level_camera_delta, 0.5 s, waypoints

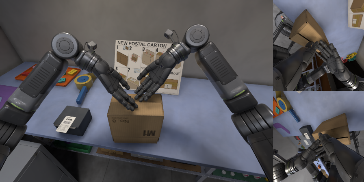R -11 245 359, -92 -3 -39, -6 100 6, 29, tips 55 104 74, 27 144 96, 4 152 105, -17 146 96, -39 120 88. L 8 250 343, 100 -4 -7, -3 -99 16, 28, tips 55 -104 74, 32 -145 93, 2 -148 108, -18 -145 97, -40 -121 88. Base. Head -2 37. Camera 1361, 0 66 75, 100 0 0

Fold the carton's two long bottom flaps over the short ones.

R500473518498500500501t500500500m497505492r499499502l500502496 L500473471508496500504t501501500i496500502m508492487r500500500l499498497 B500500500
